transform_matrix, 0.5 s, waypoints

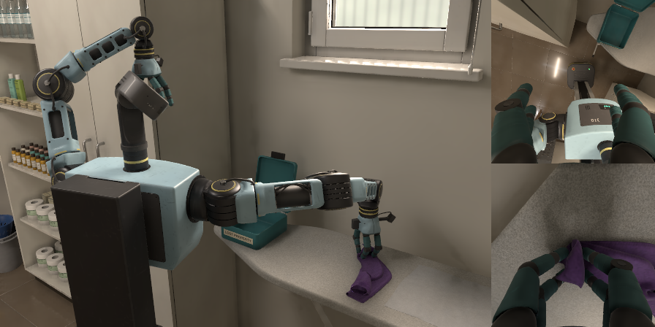R 496 -533 897, -1 -1 -100, -83 -55 1, 14, tips 19 -14 131, 19 17 131, -19 17 130, -19 -13 131. L 324 128 1395, 0 0 -100, 0 -100 0, 112, tips 19 66 131, 19 -66 131, -19 -66 131, -19 66 131. Base. Camera -840 -679 1679, 87 37 -34, 38 -93 -3
right matrix: 0.550 -0.835 -0.010 0.496 -0.835 -0.550 -0.011 -0.533 0.003 0.015 -1.000 0.897; gripper: 0.014; thumb: 0.019 -0.014 0.131; index: 0.019 0.017 0.131; middle: -0.019 0.017 0.130; ring: -0.019 -0.013 0.131
left matrix: 1.000 0.001 -0.002 0.324 0.001 -1.000 -0.001 0.128 -0.002 0.001 -1.000 1.395; gripper: 0.112; thumb: 0.019 0.066 0.131; index: 0.019 -0.066 0.131; middle: -0.019 -0.066 0.131; ring: -0.019 0.066 0.131
base: 0.000 0.000 0.000

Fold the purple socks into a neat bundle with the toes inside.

right matrix: 0.550 -0.835 -0.011 0.493 -0.835 -0.550 -0.010 -0.533 0.002 0.015 -1.000 0.897; gripper: 0.008; thumb: 0.019 -0.004 0.132; index: 0.019 0.019 0.132; middle: -0.019 0.019 0.131; ring: -0.019 -0.003 0.131
left matrix: 1.000 0.001 -0.001 0.324 0.001 -1.000 -0.001 0.128 -0.001 0.001 -1.000 1.395
